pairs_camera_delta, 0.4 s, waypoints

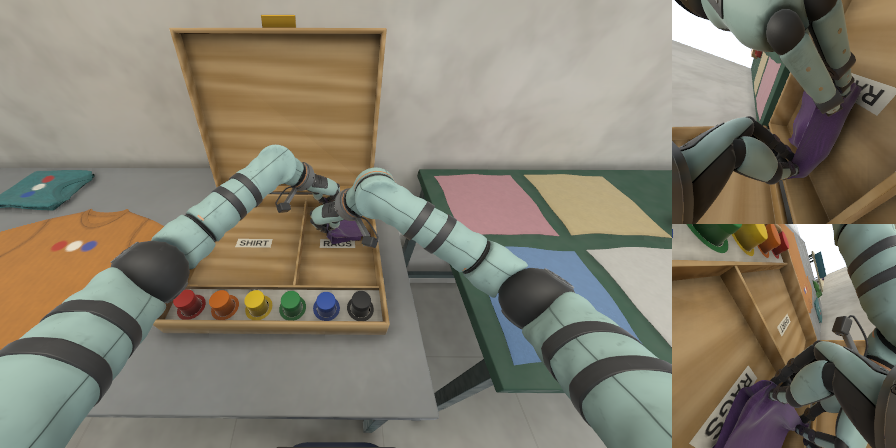R -24 10 612, 1 35 94, -100 -9 4, 0, tips 11 30 105, 19 42 105, 3 43 107. L -23 -62 680, 1 34 94, -99 11 -3, 0, tips 12 -31 105, 17 -44 106, 3 -43 106. Base. Head 0 35. Camera 506, 0 -69 -73

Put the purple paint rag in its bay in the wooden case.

R: position x=-19 y=+10 z=+16 rotation rx=+0.5 ry=+0.0 rz=+0.0 grip=+1 thumb thumb_x=+3 thumb_y=+16 thumb_z=-5 index index_x=-2 index_y=-9 index_z=-4 middle middle_x=+1 middle_y=-6 middle_z=-3 | L: position x=-20 y=+9 z=+17 rotation rx=+0.5 ry=+0.0 rz=+0.0 grip=-1 thumb thumb_x=+2 thumb_y=-14 thumb_z=-4 index index_x=+0 index_y=+10 index_z=-4 middle middle_x=+1 middle_y=+5 middle_z=-3 | base forward=+0 left=+0 turn_left=+0.0 | head pan=+0.1 tilt=+0.0
